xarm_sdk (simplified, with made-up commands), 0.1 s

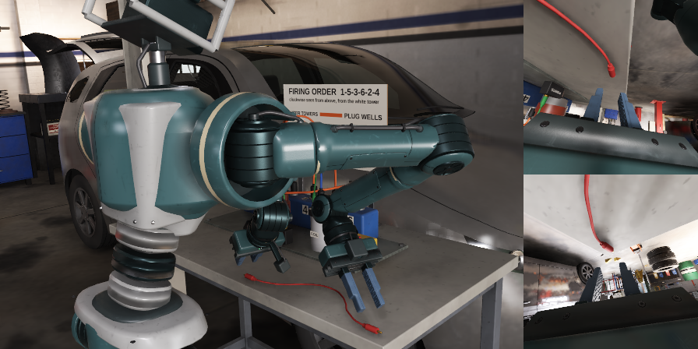R 273 -274 877, -26 -67 -70, 93 -37 0, 31. L 265 73 877, 22 69 -69, -96 30 0, 28. Base. Camera -452 -814 1330, 64 73 -22, 74 -67 -5
right.set_servo_cartesian([273.1, -273.8, 877.3, 179.7, 45.9, 68.3])
right.set_gripper_position(241)
left.set_servo_cartesian([264.9, 73.1, 877.2, -179.8, 46.7, -107.1])
left.set_gripper_position(219)
base.move(0.0, 0.0, 0.0)

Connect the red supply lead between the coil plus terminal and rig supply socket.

right.set_servo_cartesian([273.6, -273.7, 873.3, 179.7, 46.0, 68.4])
left.set_servo_cartesian([265.0, 73.0, 873.1, -180.3, 46.5, -107.6])
base.move(0.0, 0.1, 0.0)
